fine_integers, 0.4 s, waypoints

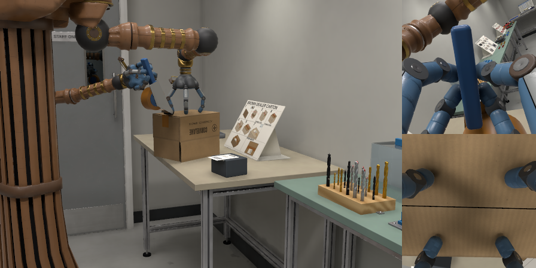R 723 -71 242, 0 0 -100, 71 -70 1, 120, tips 0 -69 179, 70 0 179, 0 70 179, -70 0 179. L 478 -75 431, -13 -98 18, -96 17 23, 25, tips 0 22 177, 22 -5 177, 0 -23 177, -22 5 177. Base. Camera -804 -1642 467, 71 68 -16, 69 -72 0
72330,-7059,24153,28914,12161,29,11982,0,-6944,17909,7009,20,17870,-39,6998,17878,-7013,-13,17868,47798,-7456,43084,10924,-9769,9940,2492,0,2201,17702,2187,-510,17652,-36,-2251,17724,-2244,462,17677,0,0,0

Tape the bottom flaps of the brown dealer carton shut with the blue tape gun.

72282,-7167,23248,29023,11956,5,12009,0,-6926,17946,6817,321,17958,-55,6998,17878,-7058,-424,17944,47818,-7468,42669,11556,-9142,9295,1015,100,373,16610,24,1402,16312,-763,91,16306,164,-1467,16160,-20,2,0
